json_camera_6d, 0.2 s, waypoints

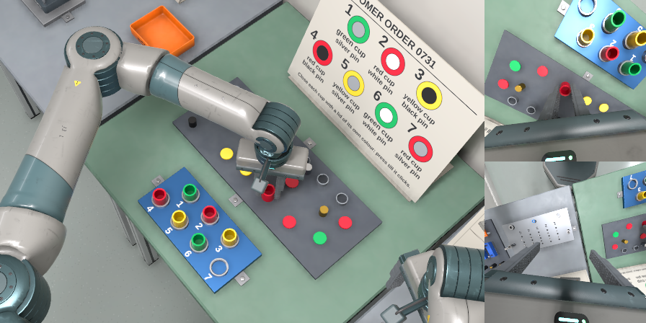R 271 259 1049, -1 45 89, -30 -85 43, 128. L 54 60 1353, -1 45 89, -99 -16 7, 27. Camera 1267, 1 -45 -89
{"right": {"position": [0.271, 0.259, 1.049], "rotation": [-0.955, 0.259, -0.142, -0.295, -0.853, 0.430], "gripper": 0.128}, "left": {"position": [0.054, 0.060, 1.353], "rotation": [-0.170, 0.877, -0.449, -0.985, -0.156, 0.069], "gripper": 0.027}}

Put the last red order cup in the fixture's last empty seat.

{"right": {"position": [0.271, 0.259, 1.048], "rotation": [-0.955, 0.259, -0.141, -0.295, -0.853, 0.430], "gripper": 0.128}, "left": {"position": [0.046, 0.058, 1.317], "rotation": [-0.170, 0.878, -0.447, -0.985, -0.156, 0.069], "gripper": 0.019}}
